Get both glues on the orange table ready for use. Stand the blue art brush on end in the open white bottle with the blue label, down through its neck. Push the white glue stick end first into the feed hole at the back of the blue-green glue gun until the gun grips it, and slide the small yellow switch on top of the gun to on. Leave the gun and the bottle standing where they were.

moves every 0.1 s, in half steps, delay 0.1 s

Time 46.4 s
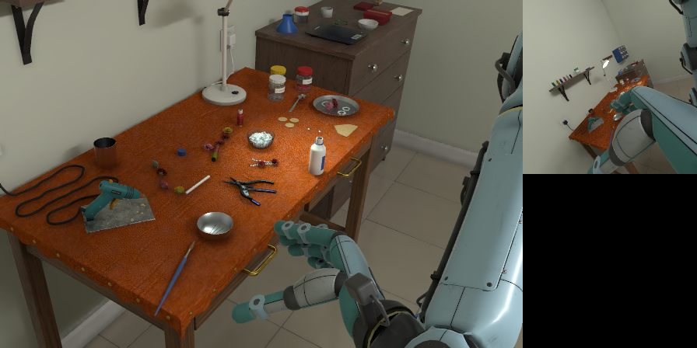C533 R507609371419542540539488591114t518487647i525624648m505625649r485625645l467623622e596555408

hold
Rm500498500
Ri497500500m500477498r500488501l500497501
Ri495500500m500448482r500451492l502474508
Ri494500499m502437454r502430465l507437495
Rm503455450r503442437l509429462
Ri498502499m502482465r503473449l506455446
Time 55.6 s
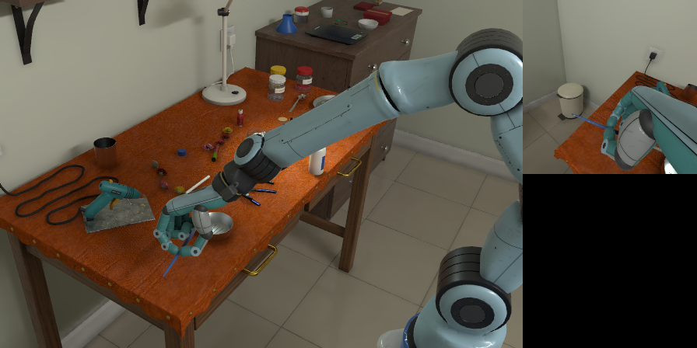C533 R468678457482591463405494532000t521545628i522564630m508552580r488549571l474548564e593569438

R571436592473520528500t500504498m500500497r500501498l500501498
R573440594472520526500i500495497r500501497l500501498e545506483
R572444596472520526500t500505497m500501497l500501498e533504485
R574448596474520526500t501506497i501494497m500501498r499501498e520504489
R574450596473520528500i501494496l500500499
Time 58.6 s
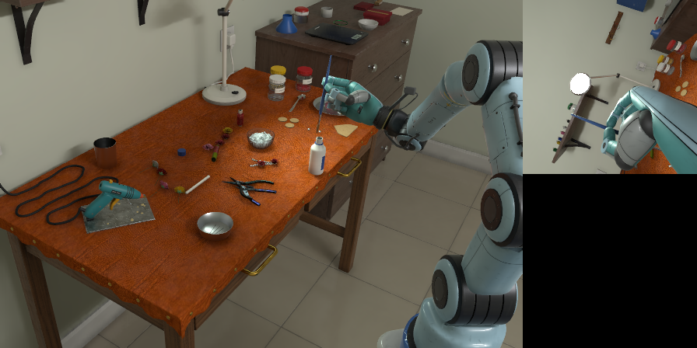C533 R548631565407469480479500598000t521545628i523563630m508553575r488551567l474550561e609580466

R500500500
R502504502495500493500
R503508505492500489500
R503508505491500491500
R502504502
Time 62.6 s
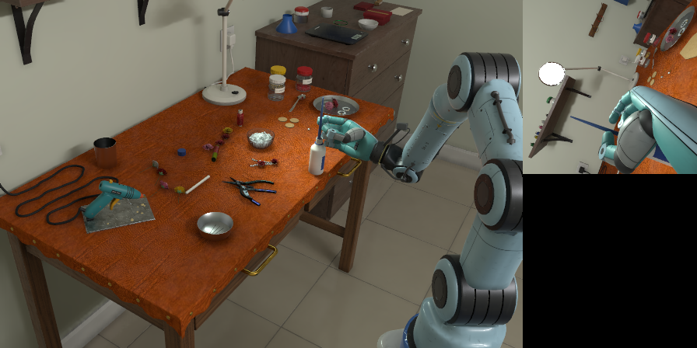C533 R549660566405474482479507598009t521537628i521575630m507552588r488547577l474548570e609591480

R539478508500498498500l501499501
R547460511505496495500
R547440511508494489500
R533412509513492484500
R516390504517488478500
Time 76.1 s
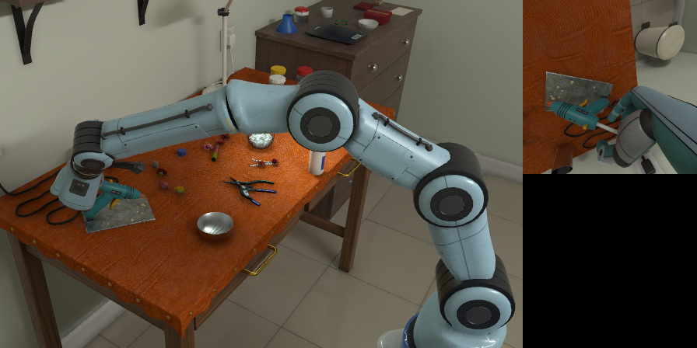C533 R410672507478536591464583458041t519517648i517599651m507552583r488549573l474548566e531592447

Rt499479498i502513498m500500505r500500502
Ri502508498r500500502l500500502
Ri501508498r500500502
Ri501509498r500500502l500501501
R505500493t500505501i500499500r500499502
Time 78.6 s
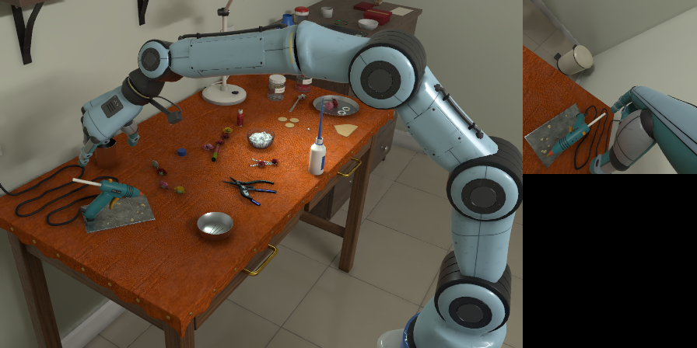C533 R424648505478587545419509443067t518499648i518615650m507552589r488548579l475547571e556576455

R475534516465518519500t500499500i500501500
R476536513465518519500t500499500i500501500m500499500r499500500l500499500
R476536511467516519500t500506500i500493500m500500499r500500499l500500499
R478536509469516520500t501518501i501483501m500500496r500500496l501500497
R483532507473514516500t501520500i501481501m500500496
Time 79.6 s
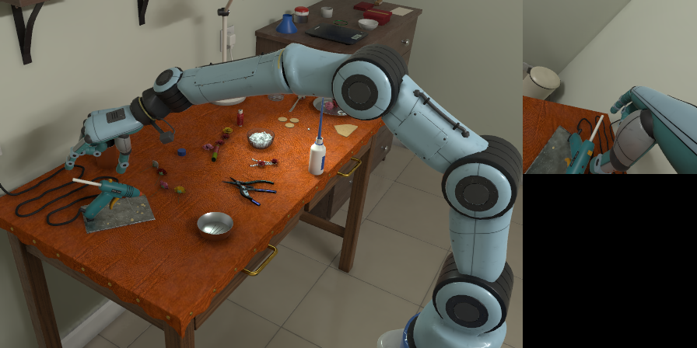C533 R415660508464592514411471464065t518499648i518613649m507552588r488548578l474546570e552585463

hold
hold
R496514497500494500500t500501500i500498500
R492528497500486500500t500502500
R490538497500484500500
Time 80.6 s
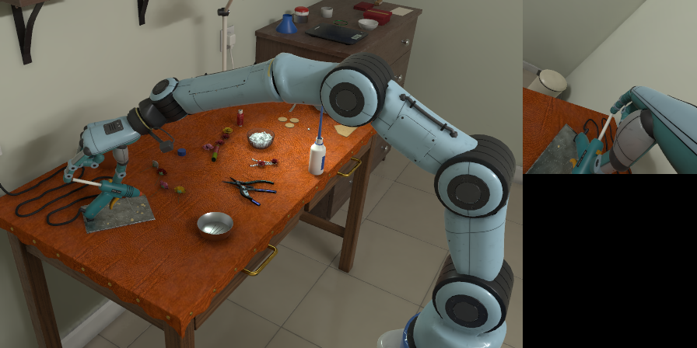C533 R413668507463592510415470456064t518500648i518611649m507552588r488548578l474546571e548590466

R500504500
hold
hold
hold
hold
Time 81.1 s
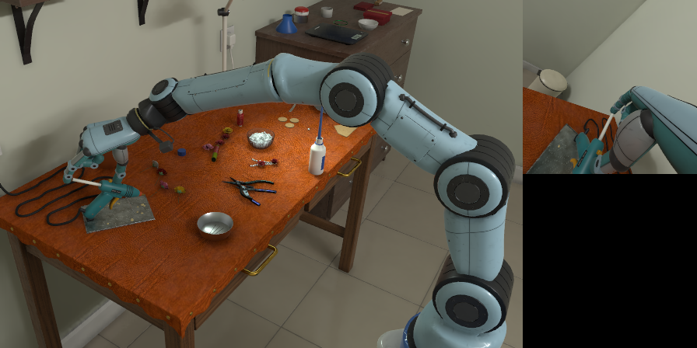C533 R413668507463592510415471456064t518500648i518611649m507552588r488548578l474546571e548590466

hold
R500504500t500504500i499495500
R502504500500498500500t500508500i499491500
Rt500511500i500489500
Rt500505501i500498501
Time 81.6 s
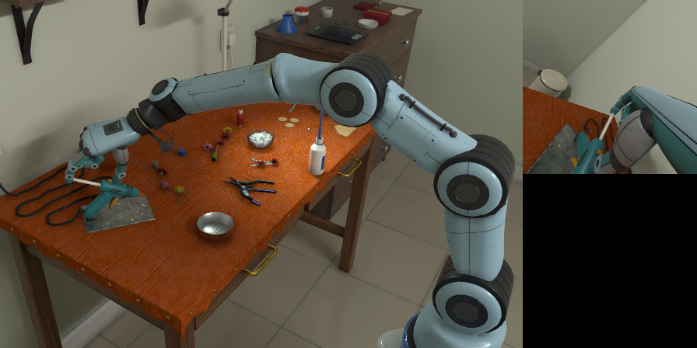C533 R413668507463592510415471455061t517502648i517608649m507552588r488548578l474546571e548590466

R500504500500500500500t501506501i501493501m500500499r500500499l501500499
Rt501513501i501485501m500500496r500500497l501501497
R500506500500500500500t501520500i502477500r500500496
Rt501521500m500500496r500500496l501501497
Rt501521500i501479499m500500496r500500497l501501497
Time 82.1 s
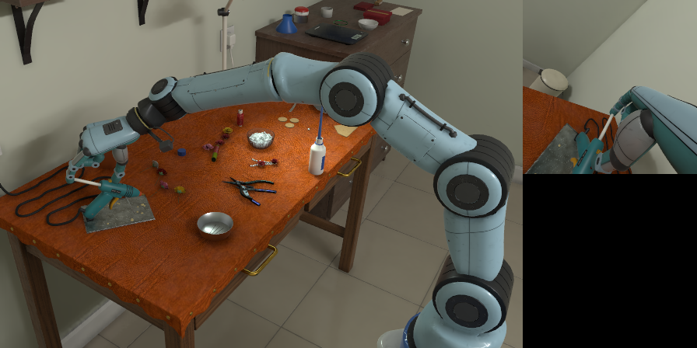C533 R413668507464593511415472455056t518505648i518604650m507552584r488548575l475547568e548590466

Rt501521500m500500496r500500497l501501497
Rt501521499m500500496r500501497l500500497
Ri502481499m500500496r500501497l500500497
Rt501520499m500500496r500501497
Rr500501497l500501497
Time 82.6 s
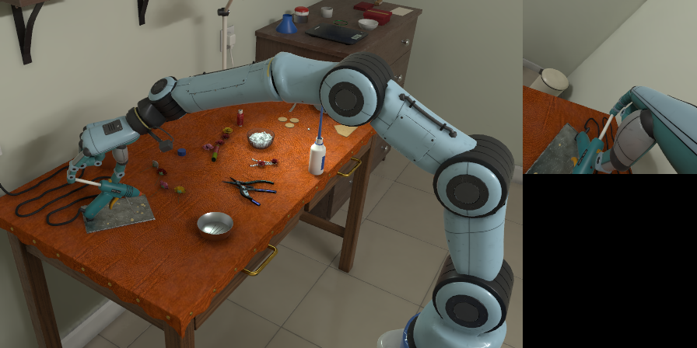C533 R413668507464593511415472455055t518506648i518604649m507552578r489548570l475548563e548590466

Rm500501498
Rr499501498
Rt501517500i501484499m500502498r499501498l500501499
Rt502524499i502477498m500501499r499502499
Rt502526499i502475498r500502499
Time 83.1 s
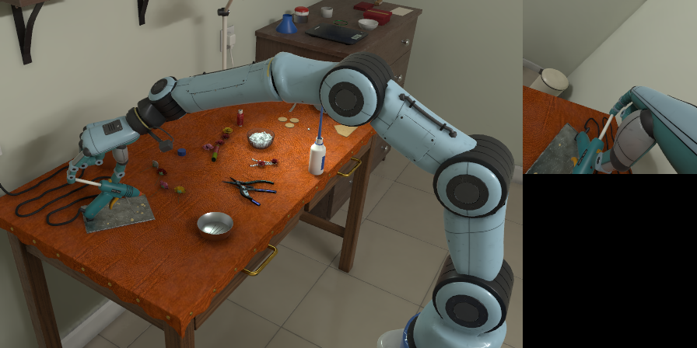C533 R413668507464593511415472455056t518505648i518604649m507554575r488550567l474550561e548590466

R500506500500500500500t502529498i502473498
hold
Rt502528498
hold
hold
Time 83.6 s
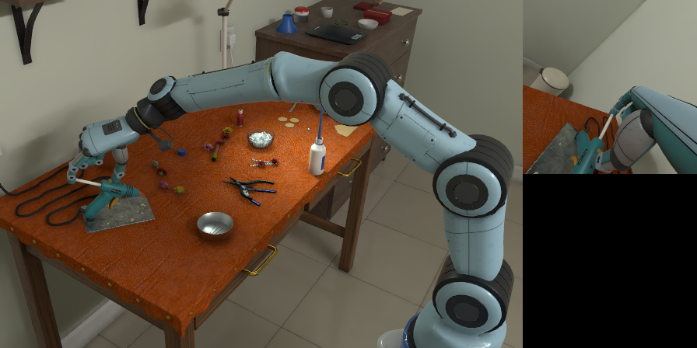C533 R413668507465593512414473455055t518506648i518603649m507554574r488551566l474550560e548590466

hold
R498504500497498504500t501515500i501485500
R498504500497498506500t500501500i500499500
Rt500499500i500501500
hold
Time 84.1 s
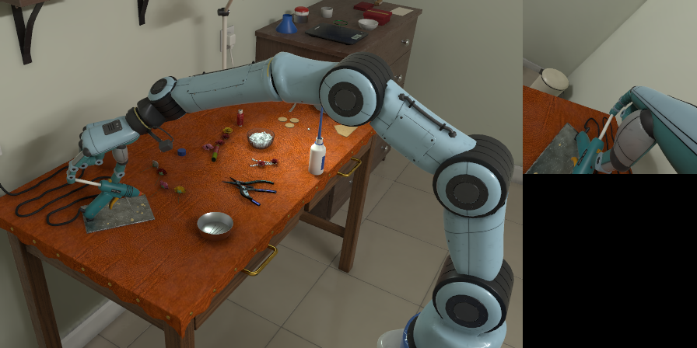C533 R413668507464593511415472455057t518504648i518604649m507554574r488551566l474550560e548590466

Rt500501500i500501500
Rt501500500
Rt500496500i500504500
Ri500505500m500499506r500498505l501498504
Rt500496500m500497509r500498504l500498504
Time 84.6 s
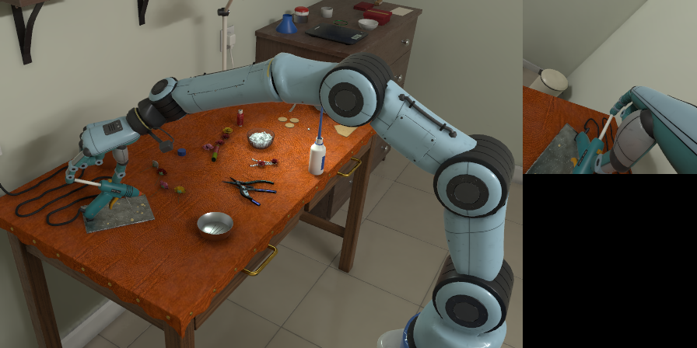C533 R413668507463592511415472455062t517501648i518608649m507554575r488551566l474550560e548590466

Rt501498500m500498509r500498508l501498507
Rm500500507l500499504
Rt501501500i500499500m500501506r500499507l501499506
Rt501506500i500495500
R502502500t501509500i500492500
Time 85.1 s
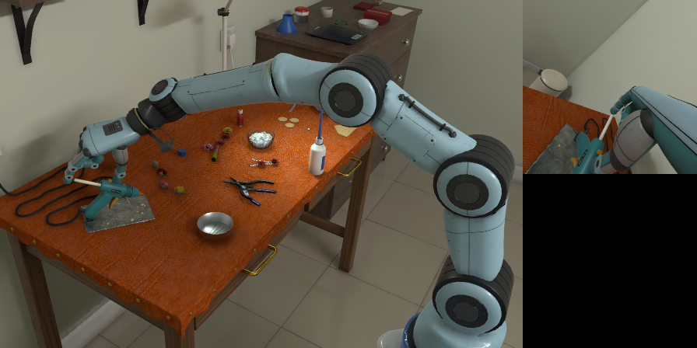C533 R413668507463592511415471455063t517500648i518610649m507552588r488548577l474547569e548590466

R502502500498502502500t501512500i500490500
Rt501504500i500498500m500500499
Rt502509501i501491501m500500497r500500498l500500498
R500502500500500500500t503517500i502482500m500500496r500500496l501500497
Rt503523500i501477499m500500496
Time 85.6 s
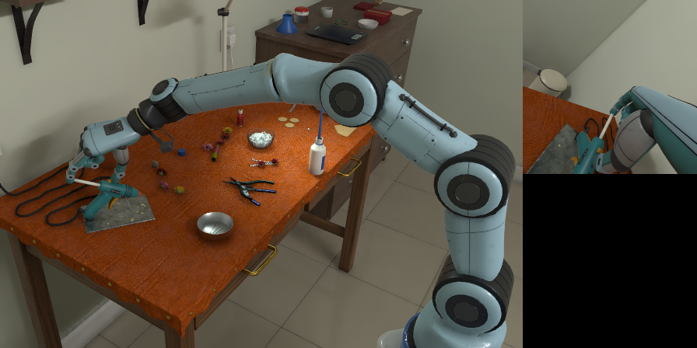C533 R413668507463592510415471456055t516506648i518605649m507552587r488548577l475546570e548590466

Ri501477499m500500496r500500496l501501497
R500504500500500500500t503525499i501475498m500500496r500500497l501501497
Rt503526497i502478497m500500496r500500497l501501497
Rt500488500i499514501m500500506r500500503l500500502
Rt499482501l500499503
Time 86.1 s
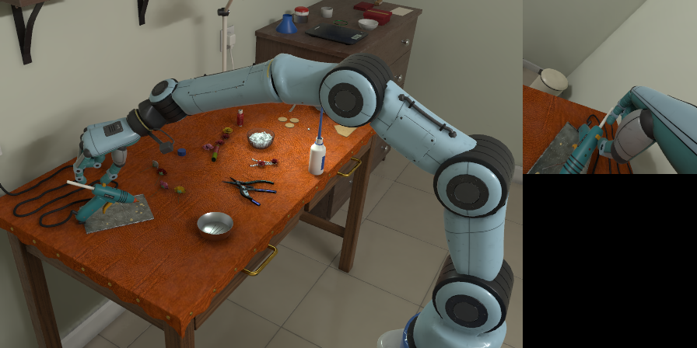C533 R413669507463592511415472456015t519532646i519579647m507552580r489548572l475548565e548590466

Ri499517501r500499504
Ri500505500m500500502r500500503l500500502
Rt500499500l500500502
Rt500501500i500499500l500500502
R500494498t500498500i500502500
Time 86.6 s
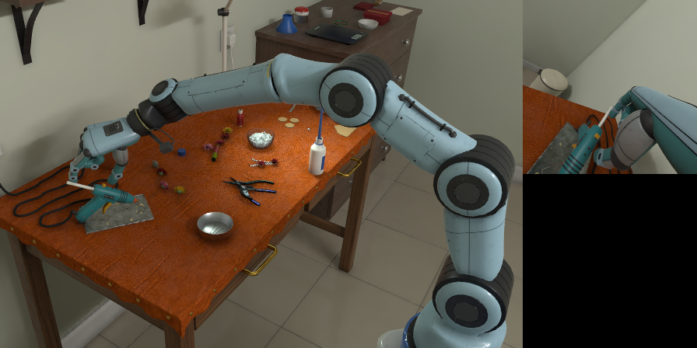C533 R413669507463592511415471456044t518513648i518598649m507552588r489548578l475547570e548590466

R500488498t500494500i500506500l500500501
R500478500t500490500i500510500
R500472500t500489500i500511500
R500468500t500490500i500509500
R500470500t500494500
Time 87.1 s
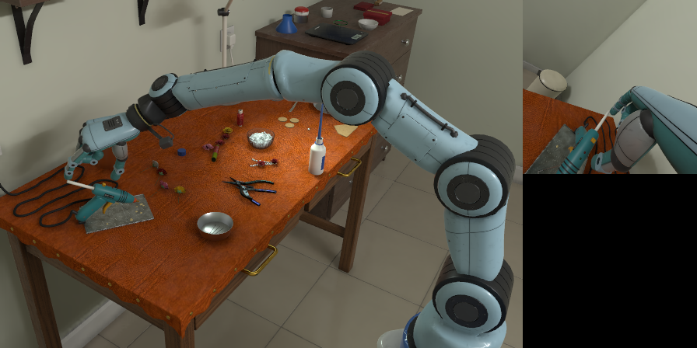C533 R413665507463592511415471456061t518502648i518610649m507552588r489548578l475547571e548589466

R500474500
R500482500
hold
hold
hold
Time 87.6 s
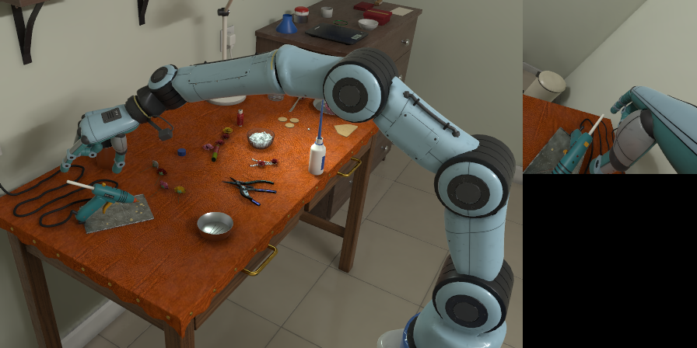C533 R413660507463592511415471456067t518498648i518613649m507552588r489548578l475547571e549588466

R502498500496514497500t500502500i500499500
R504496499492530497500t500505500i500496500
R506494499490540497500t500509500i500493500
R506496499490542497500t500510500i500491500
R506496501491544495500t500511500i500490500
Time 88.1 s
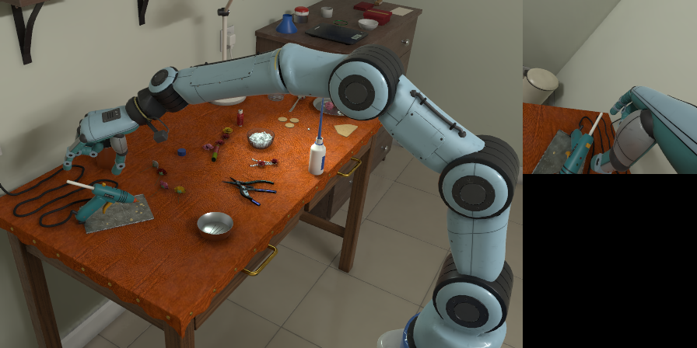C533 R414660507467594512408471472057t518505648i518607649m507552588r489548578l475547571e551585463

R504496499491544495500t500511500i500489500
R504496499491544495500t500510500i500489500
R504494499491542495500t500502500i500497500
R504496499493540495500t500512499i501487499m500500497r500500498l500500498
R504494499493538495500t500499500i500497500m500500501r500500501l501500500
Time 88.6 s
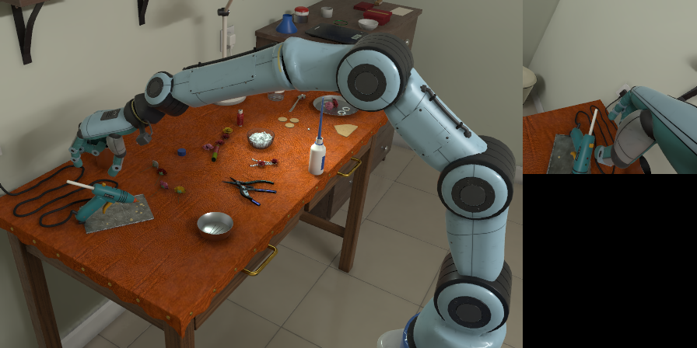C533 R415660507476596514403475506038t518517648i518594649m507552588r489548578l475547571e552579458

R504496501493538495500t500502500m500500501
R504496499492536497500l500500501
R502496500492536497500
R504496501491538495500
R504496501491542495500
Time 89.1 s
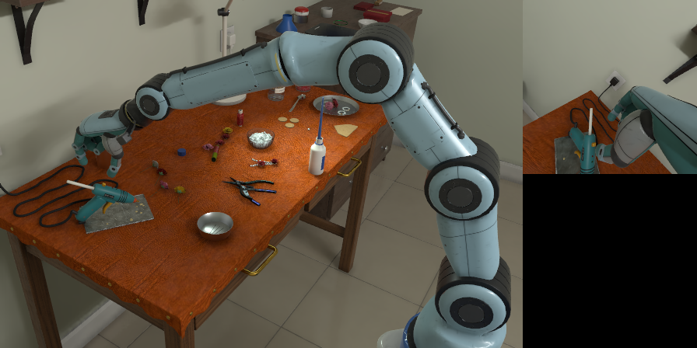C533 R416659507482598513408479534033t518521648i518590649m507552588r489548579l474547571e551573455

R506494503491544495500e486500486
R503494505493544495500
R504494503491544495500
R506496503491544495500
R506498503491544495500
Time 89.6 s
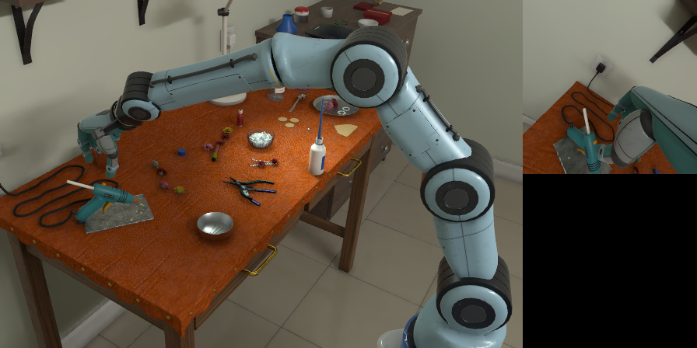C533 R418658507490599510423486563033t518521648i518590650m507552588r489548579l474547571e548574452

R504506503491544495500
R504516503491544495500
R506524503491544495500
R506530501491542495500
R506538501493538493500
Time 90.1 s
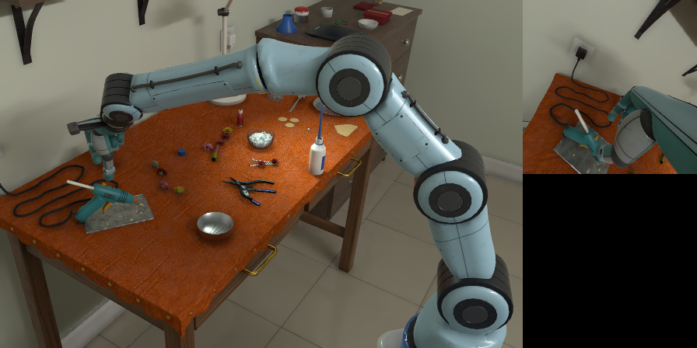C533 R419661507496600504448494585033t518521648i518590650m507552588r489548579l474547571e542578451

R504542501495530495500
R502548502495522495500
R502550500496514497500
R502550500
R500544500
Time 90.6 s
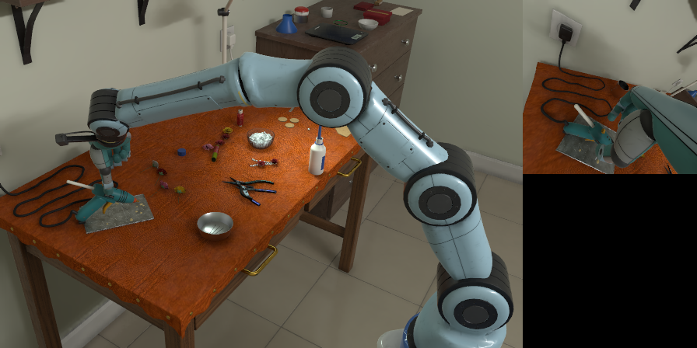C533 R420671507500600500466500594033t518521648i518590650m507552588r489548579l474547571e535583452

R500536500
hold
hold
hold
R500500500t500501500i500498500
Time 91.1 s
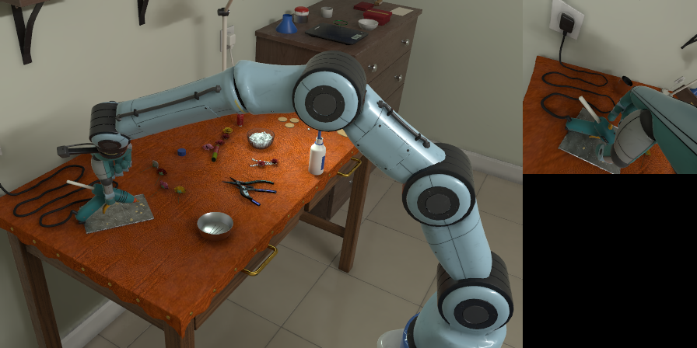C533 R420677507500600500466500594033t518521648i518590650m507552588r489548579l474547571e534585452

Rt500505500i500495500
Rt500505500i500494500
Rt500505500i500494500
Rt500504500i500494500
Rt500504500i500494500
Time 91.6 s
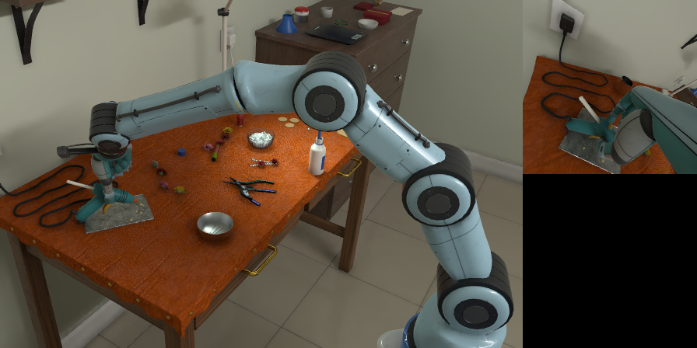C533 R420677507500600500466500594024t518526648i518584650m507552588r489548579l474547571e534585452

Rt500504500i500494500
Rt500504500i500494500
Rt500504500i500493500
Rt499504500i500493500
Rt500505500i501493500
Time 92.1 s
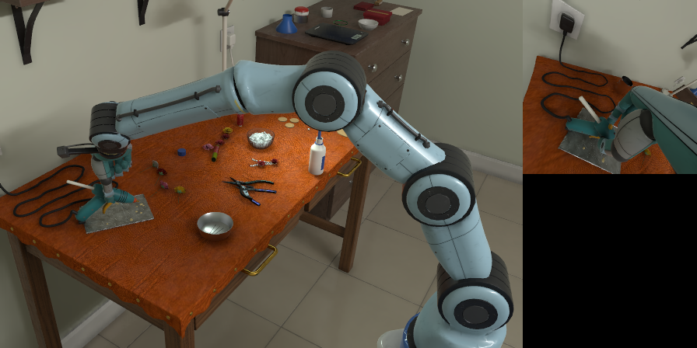C533 R420677507500600500466500594013t518532648i518574650m507552588r489548579l474547571e534585452

Rt500501500i501496499
Rt501511497i502487496m500500498r500500498l501500498
Rt502522493i503478491m500500496r500500496l501500497
Rt502527491i504475489
Rt501518495i503483494m500500496r500500496l501501497
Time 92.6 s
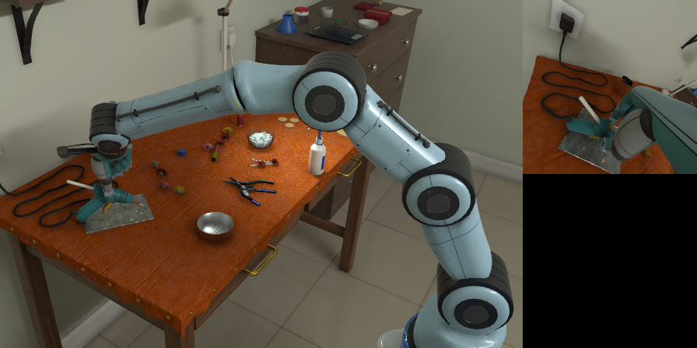C533 R420677507500600500466500594010t518534648i519571649m508552586r489548576l475547569e534585452

Rt501512497i502489496m500500496r500500496l501501497
Rm500500496
Rt501512497m500500496r499500497l500500497
Rm500500496r499501497
Rr500501497l500500497
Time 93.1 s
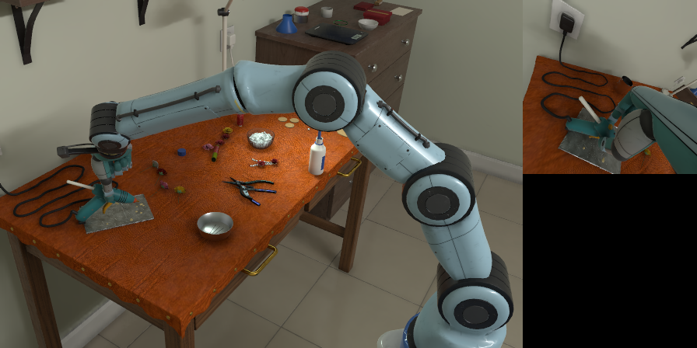C533 R420677507500600500466500594010t518534648i519571649m508552580r488547571l475548564e534585452

R502494500m500500497r500501497l500501498
R502486500m500501497r500501498l500501498
R505482505500498500500
R512482512500496498500m500501498r499502499l500501499
R519490519501496496500
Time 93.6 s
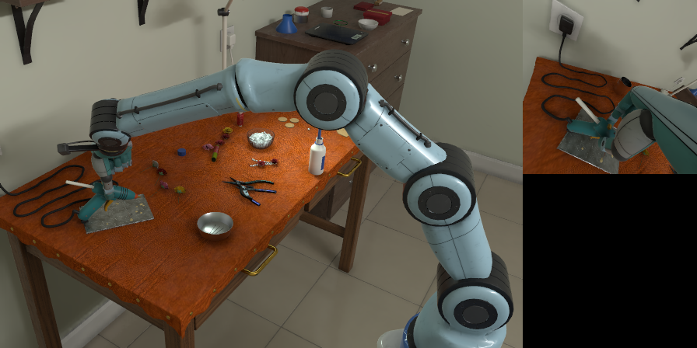C533 R420675508500600500465500594011t518534648i519571649m508553575r488549568l474549561e534585452

R523496524501496496500t501514496i502486495
R519504519501496496500t502517495i503483494r500501499
R512508512t502519494i503481493
R505510505t503522493i504479492r500501499
R502510502t503524492i504476491
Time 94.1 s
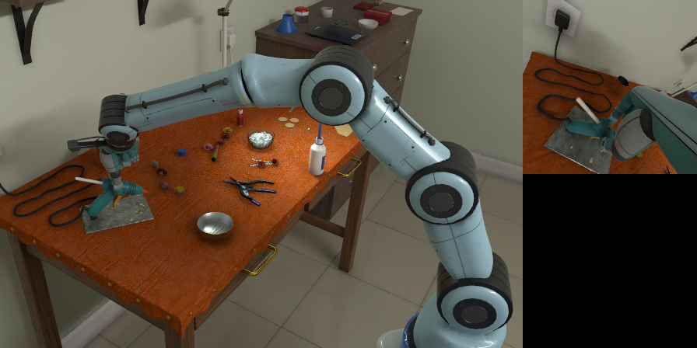C533 R424675512503600501463500593010t518534648i519571649m508554575r488551567l474549561e537583454

R502508500t503526491i504474489
hold
R500502498
hold
R500500500
